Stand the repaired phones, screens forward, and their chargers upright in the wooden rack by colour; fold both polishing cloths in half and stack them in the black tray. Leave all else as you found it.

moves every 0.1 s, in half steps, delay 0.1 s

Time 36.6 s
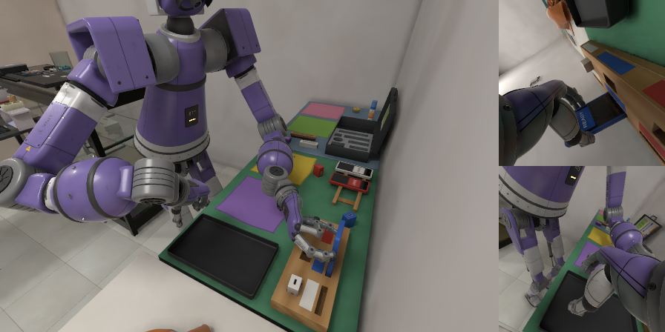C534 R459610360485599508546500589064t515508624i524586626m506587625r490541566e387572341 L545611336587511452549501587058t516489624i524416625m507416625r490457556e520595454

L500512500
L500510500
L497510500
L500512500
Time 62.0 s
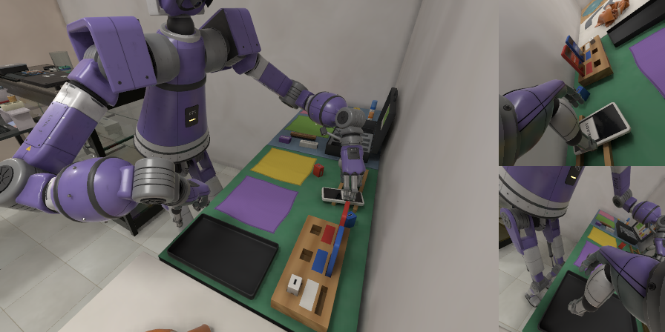C534 R459610360485599508546500589064t515508624i524586626m506587625r490541566e387572341 L577623400506600498514501599076t515499625i524408625m506408625r490460566e542573489

L521508505507512534500
L514508502506508525500
hold
L503502500502500503500
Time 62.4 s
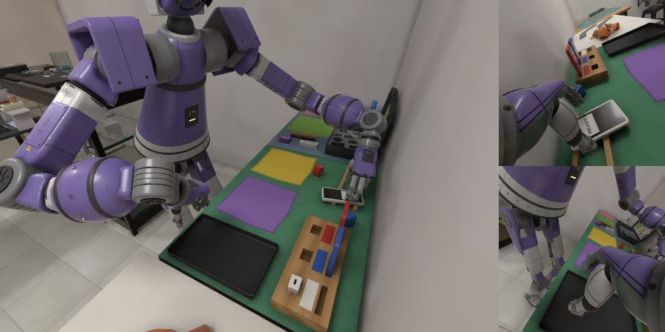C534 R459610360485599508546500589064t515508624i524586626m506587625r490541566e387572341 L580624401484599503523501597076t515499625i524408625m506408625r490460566e547571477

L498500501
hold
hold
L500512500
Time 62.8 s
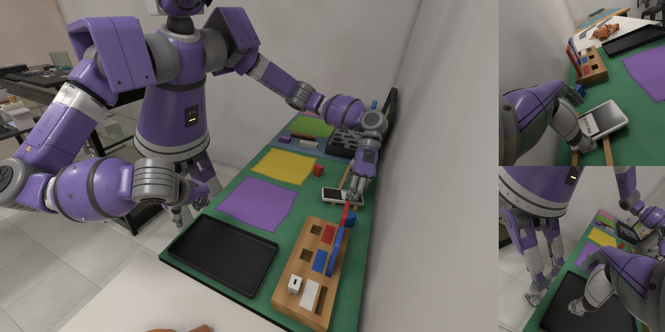C534 R459610360485599508546500589064t515508624i524586626m506587625r490541566e387572341 L580624401484599504523500597076t515499625i524408625m506408625r490460566e547571476

L498524501
L498528501
L498524501
L500522500
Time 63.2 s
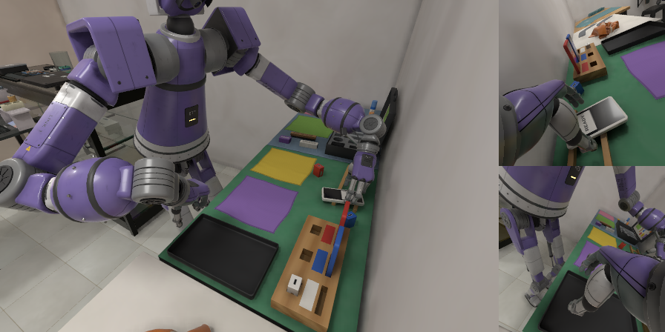C534 R459610360485599508546500589064t515508624i524586626m506587625r490541566e387572341 L579629401484599504522500597076t515499625i524408625m506408625r490460566e546572475

L500518500
L500514500
L500512500t500499500i500503500m500503500
Lt500496500i500505500m500505500
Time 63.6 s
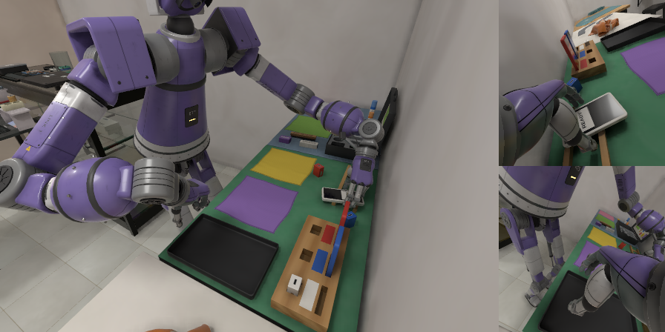C534 R459610360485599508546500589064t515508624i524586626m506587625r490541566e387572341 L579632401484599504522500597076t515499625i524408625m506408625r490460566e546573474

Li500505500m500505500
Lt500496500i500505500m500505500
Lt500497500i500505500m500505500
Lt500497500i500505500m500505500
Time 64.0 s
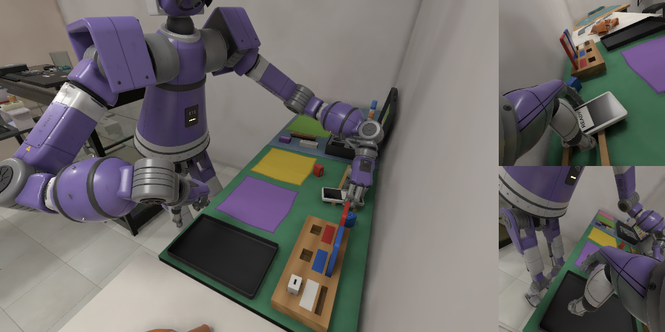C534 R459610360485599508546500589064t515508624i524586626m506587625r490541566e387572341 L579633401484599504522500597067t515495625i523414625m506413625r490460566e546573474

Lt500496500i500505500m500505500
Lt500501500i501500500m500505500
Lt500494500i500503500m500503499
Lt501478498i499510499m500508498r500499498
Lt502465494i498516498m500514496r500500497
Lt502463493i499517498m500516496
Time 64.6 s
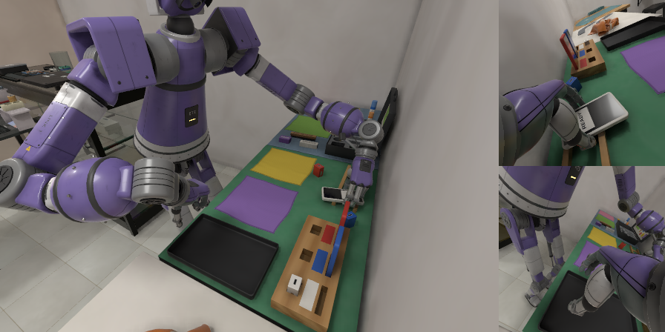C534 R459610360485599508546500589064t515508624i524586626m506587625r490541566e387572341 L579633401484599504522500597060t515493625i524418625m506418625r490460565e546573474

L500500500t503462492i499520497m499519495r500500497
Lm499520495r500500497
hold
Lr500499497e510486507
